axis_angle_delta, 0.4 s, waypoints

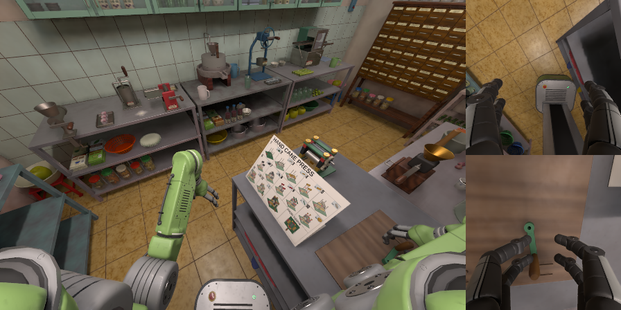R 264 -581 88, 10 5 -99, 88 46 11, 36, tips 18 -26 147, 18 26 147, -18 26 147, -18 -26 147. L 434 148 84, 0 0 -100, 0 -100 0, 126, tips 18 74 147, 18 -74 147, -18 -74 147, -18 74 147. Base. Camera 112 0 709, 69 1 -72, 1 -100 0

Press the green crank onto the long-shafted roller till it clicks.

right position: -2.2 -0.5 -1.0; rotation: -0.38 0.75 0.55 7.7; gripper: 3.6; thumb: 0.0 0.0 0.0; index: 0.0 0.0 0.0; middle: 0.0 0.0 0.0; ring: 0.0 0.0 0.0
left position: 0.0 0.0 0.0; rotation: -0.10 -0.99 -0.13 0.1
base: 0.0 0.0 0.0
